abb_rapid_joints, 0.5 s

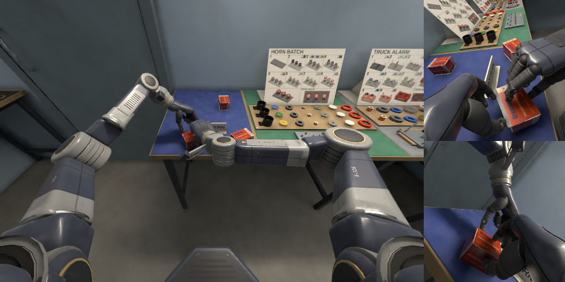R joints 20 83 -97 103 13 -57 82, 547 73 51, 47 24 -85, 76 38 53, 25, tips 15 19 124, 15 75 125, 6 44 74, -10 40 66, -21 39 59. L joints 22 82 -65 42 106 -87 -38, 598 101 50, -33 -17 -93, -45 89 0, 25, tips 15 -19 125, 15 -75 125, 6 -43 74, -10 -41 66, -21 -39 60. Torso joints 409. Base. Head 0 46. Camera 115 1 469, 70 0 -72, 0 -100 0
T_ROB_R: MoveAbsJ [20.4,83.0,-97.1,103.1,13.1,-57.2,82.3], vmax, fine, tool0;
T_ROB_R: g_MoveTo 25.2;
T_ROB_R: Set_thumb [15.3,18.9,124.2];
T_ROB_R: Set_index [14.7,74.6,125.2];
T_ROB_R: Set_middle [6.2,43.6,74.2];
T_ROB_R: Set_ring [-9.6,40.3,65.9];
T_ROB_R: Set_little [-21.2,39.4,59.5];
T_ROB_L: MoveAbsJ [22.3,82.1,-65.1,41.8,106.3,-87.0,-37.9], vmax, fine, tool0;
T_ROB_L: g_MoveTo 24.7;
T_ROB_L: Set_thumb [15.0,-19.3,124.7];
T_ROB_L: Set_index [15.0,-74.6,125.2];
T_ROB_L: Set_middle [6.3,-43.4,73.9];
T_ROB_L: Set_ring [-9.6,-40.6,66.4];
T_ROB_L: Set_little [-20.9,-38.7,59.7];
Set_torso [408.9];
Set_base [0.0,0.0,0.0];
Set_head [0.1,45.7];

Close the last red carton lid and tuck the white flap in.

T_ROB_R: MoveAbsJ [20.5,83.6,-96.8,103.3,13.8,-57.3,82.2], vmax, fine, tool0;
T_ROB_R: g_MoveTo 25.5;
T_ROB_R: Set_thumb [15.5,18.6,124.2];
T_ROB_R: Set_index [14.5,74.5,125.2];
T_ROB_R: Set_middle [6.1,42.8,74.1];
T_ROB_R: Set_ring [-9.6,40.4,65.9];
T_ROB_R: Set_little [-21.0,40.0,59.0];
T_ROB_L: MoveAbsJ [21.8,83.4,-64.4,40.4,106.4,-88.1,-37.9], vmax, fine, tool0;
T_ROB_L: g_MoveTo 24.8;
T_ROB_L: Set_thumb [15.0,-19.3,124.8];
T_ROB_L: Set_index [14.4,-74.5,125.2];
T_ROB_L: Set_middle [6.3,-43.5,73.7];
T_ROB_L: Set_ring [-9.7,-40.8,66.1];
T_ROB_L: Set_little [-20.6,-38.6,59.7];
Set_torso [410.6];
Set_base [0.2,-0.2,0.0];
Set_head [0.2,45.7];
